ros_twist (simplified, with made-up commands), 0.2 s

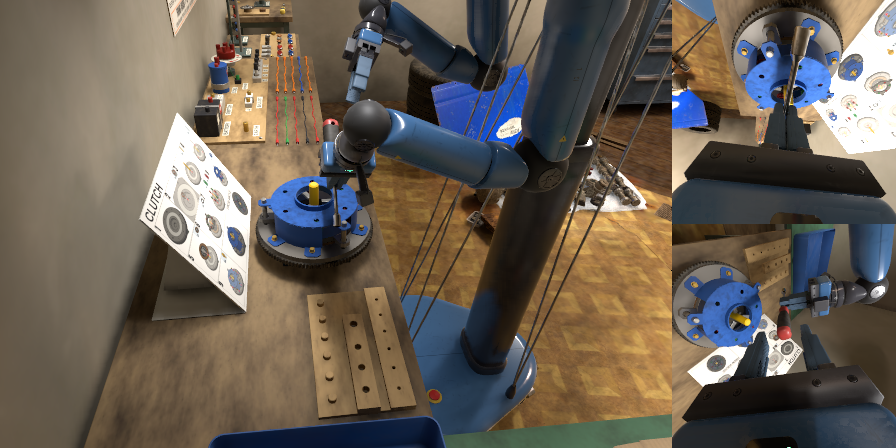R 335 -65 361, 28 77 -57, -14 62 77, 46. L 396 97 242, 16 -55 -82, 99 9 13, 6. Base. Camera 476 855 742, -9 -78 -63, -99 10 1

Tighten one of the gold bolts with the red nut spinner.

right_twist: {linear: {x: 0.000, y: 0.000, z: 0.000}, angular: {x: 0.00, y: 0.00, z: 0.00}}
right_gripper: {position: 0.046}
left_twist: {linear: {x: -0.030, y: -0.067, z: 0.053}, angular: {x: 0.00, y: -0.48, z: -0.78}}
left_gripper: {position: 0.000}
cmd_vel: {linear: {x: 0.000, y: 0.000}, angular: {z: 0.00}}
